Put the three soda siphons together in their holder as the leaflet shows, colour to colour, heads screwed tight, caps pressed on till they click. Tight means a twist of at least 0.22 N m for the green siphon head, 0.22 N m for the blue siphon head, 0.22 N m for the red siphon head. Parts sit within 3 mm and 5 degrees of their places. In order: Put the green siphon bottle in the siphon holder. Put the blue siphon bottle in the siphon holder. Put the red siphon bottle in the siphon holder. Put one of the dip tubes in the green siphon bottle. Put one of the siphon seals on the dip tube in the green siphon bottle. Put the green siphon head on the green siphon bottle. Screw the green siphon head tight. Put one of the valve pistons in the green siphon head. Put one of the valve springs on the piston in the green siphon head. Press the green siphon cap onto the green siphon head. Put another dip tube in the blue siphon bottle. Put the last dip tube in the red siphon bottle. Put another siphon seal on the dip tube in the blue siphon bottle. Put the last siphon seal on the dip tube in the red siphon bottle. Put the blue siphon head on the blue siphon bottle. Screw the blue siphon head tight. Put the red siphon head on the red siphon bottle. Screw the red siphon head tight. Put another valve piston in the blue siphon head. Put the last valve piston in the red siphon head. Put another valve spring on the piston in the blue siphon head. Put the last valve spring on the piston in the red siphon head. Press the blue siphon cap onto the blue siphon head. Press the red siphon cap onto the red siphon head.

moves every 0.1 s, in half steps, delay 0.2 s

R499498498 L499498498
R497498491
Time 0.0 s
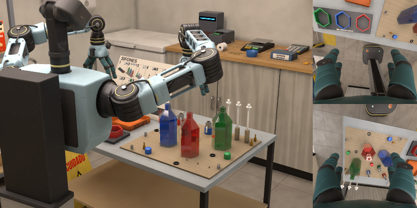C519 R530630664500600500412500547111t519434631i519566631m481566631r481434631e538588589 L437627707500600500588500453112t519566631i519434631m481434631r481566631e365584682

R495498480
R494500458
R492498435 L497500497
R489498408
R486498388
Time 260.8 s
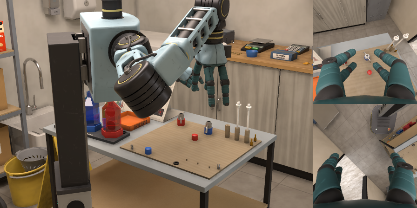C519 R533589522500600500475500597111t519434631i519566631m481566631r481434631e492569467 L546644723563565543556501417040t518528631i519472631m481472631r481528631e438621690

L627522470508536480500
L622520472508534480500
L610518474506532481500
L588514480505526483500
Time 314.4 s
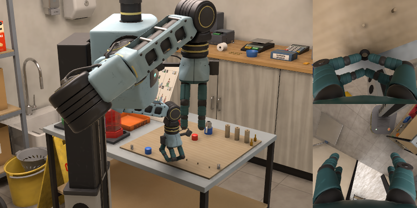C519 R520589486500600500510500600111t519434631i519566631m481566631r481434631e463569449 L512704655500600500547500412011t518513608i519486607m481494608r481506608e447620627

L426450562500478500500i500503499r500496498
L416444570500476500500e453450504
L413440573500476500500m500504498
L411440573500474500500
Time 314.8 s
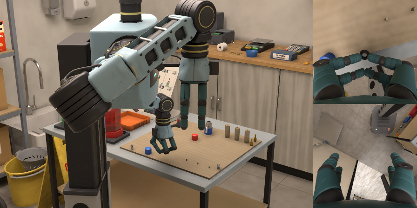C519 R520589486500600500510500600111t519434631i519566631m481566631r481434631e463569449 L502698663500600500555500417009t518512607i519487607m481494608r481506608e442616627

L411440573501474502500t500497502i500502502m500502501r500498501
L411438573501474502500i500503503
L412438575501474502500t500496501i500503502r500498500
L412438575500474500500t500495500i500504501e485474495
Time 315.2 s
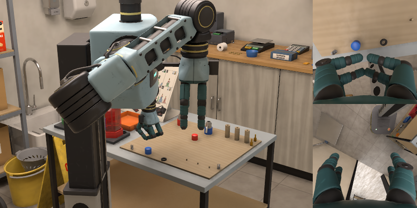C519 R520589486500600500510500600111t519434631i519566631m481566631r481434631e464569449 L486686676500600500568500427004t518509609i519490608m481494610r481506610e434605627

L413442573500474500500i500505500e492484494
L437458552t500500499i500502499m500504497r500496497e498494494
L468478528501490502500t500499498i500503497m500506496r500494496
Lt500499499i500502498m500505497r500495497
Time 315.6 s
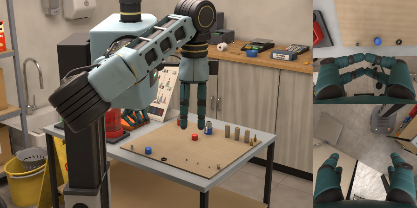C519 R520589486500600500510500600111t519434631i519566631m481566631r481434631e463569449 L472677688501600500578499437000t518506609i519493610m481494611r481506610e432601627

Lm500504497r500496497
Li500502499
L504502499500500500500i500501499m500503497r500498497
L512506492500498500500t500505501i500495500m500496499r500505499
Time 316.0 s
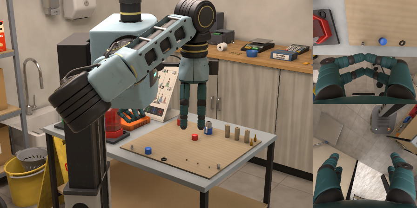C519 R520589486500600500510500600111t519434631i519566631m481566631r481434631e463569449 L471676689500600500579500439000t518506609i519493609m481494610r481506610e432602627

L525512481500496500500t500514501i500487501m500485500r500515500e501500497
L542522464500494500500t500517501i500483501m500481500r500519500e502502499
L561534449500492500500t500513500m500484500e504506499
L579548434500490500500i500492500e511518500
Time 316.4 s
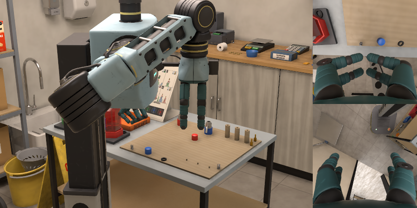C519 R520589486500600500510500600111t519434631i519566631m481566631r481434631e463569449 L473677687500600500580500440012t518515610i519486609m481487610r481514610e432602627

L591558426499488498500e516528503
L594568423499486498500m500499500r500501500e522536507
L590572424499488498500m500501500r500499500e529544505
L580570432498488501500e535548498
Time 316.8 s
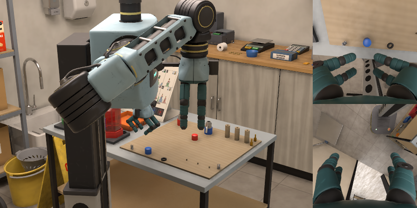C519 R520589486500600500510500600111t519434631i519566631m481566631r481434631e464569449 L488686675500600501584500445033t518524610i519476610m481475610r481525610e434606627

L569560442500492500500e533542503
L549546459500494500500e522528509
L531530474499496498500e511514513
L516518486e506506511
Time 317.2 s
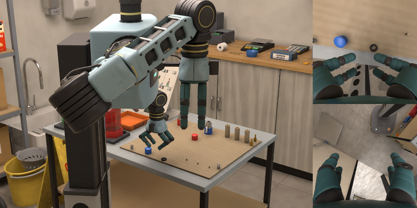C519 R520589486500600500510500600111t519434631i519566631m481566631r481434631e464569449 L500697664499600501587501450033t518524610i519475610m481475610r481525610e440613628

L508510493
hold
hold
hold
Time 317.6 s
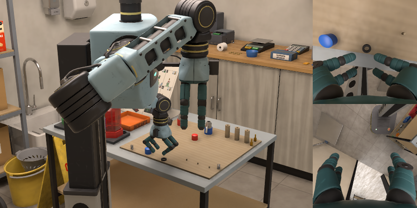C519 R520589486500600500510500600111t519434631i519566631m481566631r481434631e463569449 L502699662500600500587500451033t518524610i519475610m481476610r481525610e440614629

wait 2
L501508502
L502516499
L504526499501498502500
L503534497
L504538499
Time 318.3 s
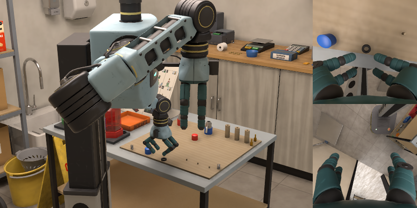C519 R520589486500600500510500600111t519434631i519566631m481566631r481434631e463569449 L502701662500600500587500451033t518524610i519475610m481476610r481525610e441615629

L504538499
L502532499
L500524500
L500516500
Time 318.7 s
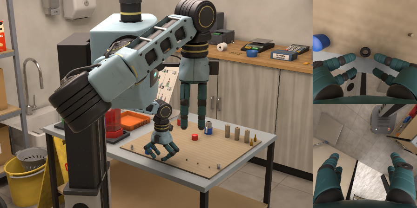C519 R520589486500600500510500600111t519434631i519566631m481566631r481434631e463569449 L502707661499600500588501452033t518524610i519475610m481476610r481525610e444617629

hold
hold
hold
Lt500501500
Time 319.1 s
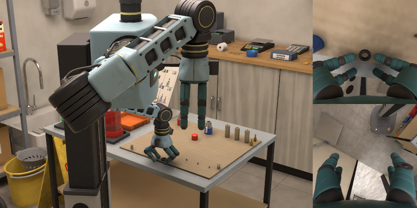C519 R520589486500600500510500600111t519434631i519566631m481566631r481434631e463569449 L503709661500600500588501452033t518524609i519475610m481476610r481525610e444618629

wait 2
L501504502t500495500i500504500m500504500r500496500
hold
Lt500495500i500505500m500506500r500494500
Lt500495500i500505500m500506499r500494499
Lt500495500i500505500m500506499r500495499
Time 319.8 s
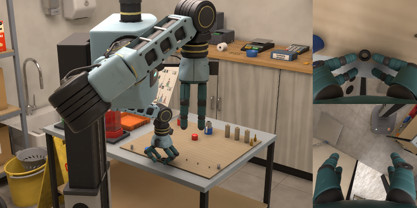C519 R520589486500600500510500600111t519434631i519566631m481566631r481434631e463569449 L503710661500600501588501452025t518520609i519479609m481479610r481521610e444618629

Lt500495500i500505500m500505499r500495499
Lt500501500i500500501m500505500r500495500
Li500499500m500505500r500495500
Lm500505500r500495500
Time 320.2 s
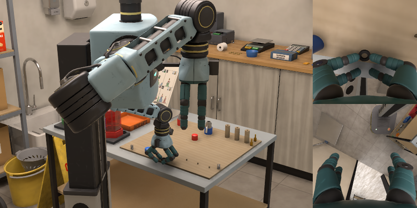C519 R520589486500600500510500600111t519434631i519566631m481566631r481434631e463569449 L503710661500600501588501452017t518516609i519482609m481486609r481515609e444618629

Lm500505500r500495500
Lm500505500r500495500
Lm500505500r500495500
Lm500505500r500495500
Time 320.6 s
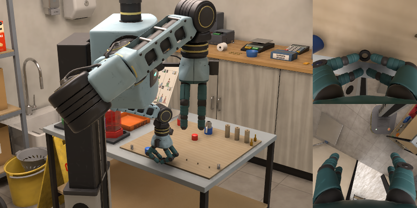C519 R520589486500600500510500600111t519434631i519566631m481566631r481434631e463569449 L503710661500600500588501452019t518517608i519482609m481491609r481509609e444618629

Lt500499500i500502499m500501499r500499499
Lt500498499i500504498m500502497r500498497
hold
Lt500497499i500504498m500503497r500497497
Li500503499
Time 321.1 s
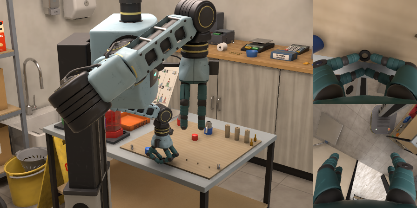C519 R520589486500600500510500600111t519434631i519566631m481566631r481434631e463569449 L503710661500600500588501452017t518517608i519483608m481494608r481507608e444618629

Lr500498499
Lm500503499r500497499
Li500503499
hold
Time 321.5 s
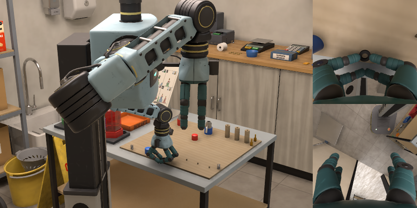C519 R520589486500600500510500600111t519434631i519566631m481566631r481434631e463569449 L503710661500600500588501452015t518515608i519484608m481494608r481507608e444618629

hold
Li500503499
hold
hold
hold
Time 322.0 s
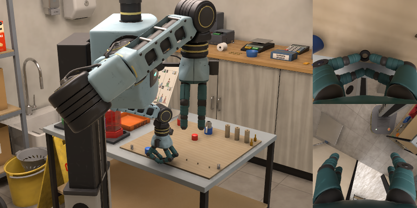C519 R520589486500600500510500600111t519434631i519566631m481566631r481434631e463569449 L503710661500600500588501452015t518515608i519484608m481494608r481506608e444618629

hold
hold
hold
hold
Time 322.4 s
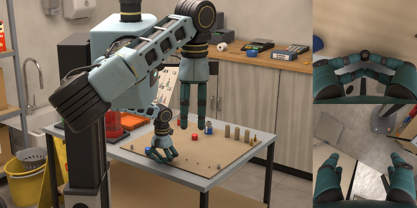C519 R520589486500600500510500600111t519434631i519566631m481566631r481434631e463569449 L503710661500600500588501452015t518515608i519484608m481494608r481506608e444618629

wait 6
L498498501
L498494501
L500488500
L501484502t500498500
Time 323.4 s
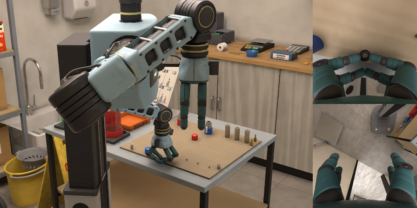C519 R520589486500600500510500600111t519434631i519566631m481566631r481434631e463569449 L502710661500600500588501452014t518515608i519485608m481494608r481506608e444618629

L501480502i500502499m500504498r500496498
L501482502
hold
Lt500498499i500503499
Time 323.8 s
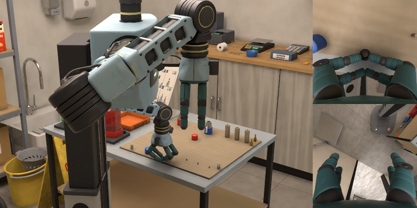C519 R520589486500600500510500600111t519434631i519566631m481566631r481434631e463569449 L502707661499600500588501452012t518514608i519486607m481494608r481506608e443617628

hold
hold
L495492510500498500500
L490482520500494500500m500505497
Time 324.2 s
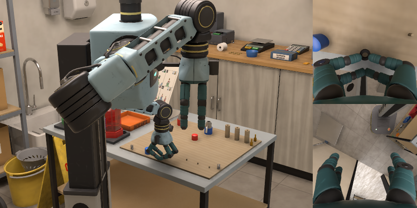C519 R520589486500600500510500600111t519434631i519566631m481566631r481434631e463569449 L503706661500600500588501452011t518514608i519487608m481494609r481506609e443617628

L482466538500488500500e484486514
L475450555500484500500
L466434573500480500500r500495497
L460422586498476501500
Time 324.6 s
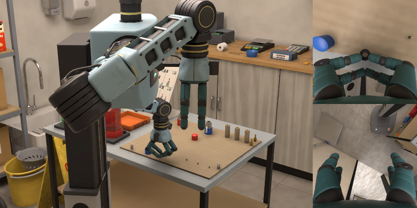C519 R520589486500600500510500600111t519434631i519566631m481566631r481434631e463569449 L501702665499600500590501455010t518513608i519487608m481495609r481506609e441615630

L456416592499474498500
L454414592500472500500e487484517
L451412589500472500500e495492510
L447410586500472500500e504504505
